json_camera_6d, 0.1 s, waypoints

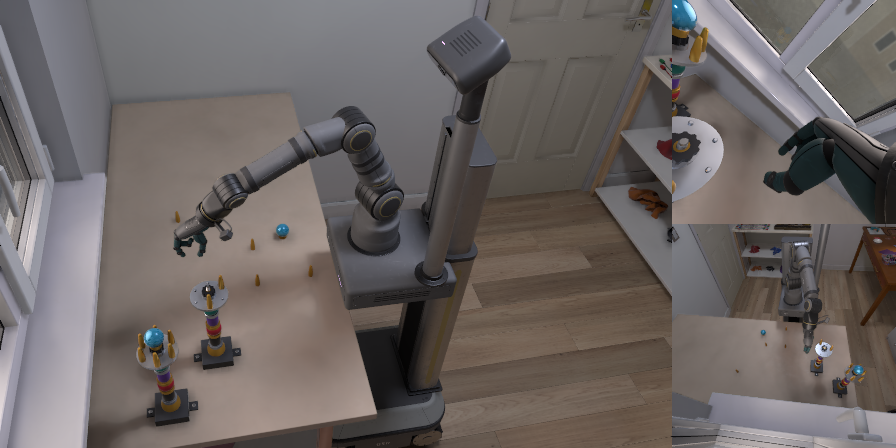R -350 70 1536, -5 71 70, -100 2 -8, 16, tips 13 19 104, 13 60 105, 5 37 62. Base. Camera 1453, 5 -71 -70
{"arm": {"position": [-0.350, 0.070, 1.536], "rotation": [0.070, 0.705, -0.706, -0.996, 0.016, -0.083], "gripper": 0.016, "thumb": [0.013, 0.019, 0.104], "index": [0.013, 0.060, 0.105], "middle": [0.005, 0.037, 0.062]}, "base": [0.000, 0.000, 0.000]}

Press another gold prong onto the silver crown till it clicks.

{"arm": {"position": [-0.369, 0.052, 1.583], "rotation": [0.009, 0.705, -0.709, -0.999, -0.027, -0.039], "gripper": 0.016, "thumb": [0.012, 0.019, 0.104], "index": [0.013, 0.059, 0.105], "middle": [0.005, 0.037, 0.062]}, "base": [0.000, -0.001, 0.000]}
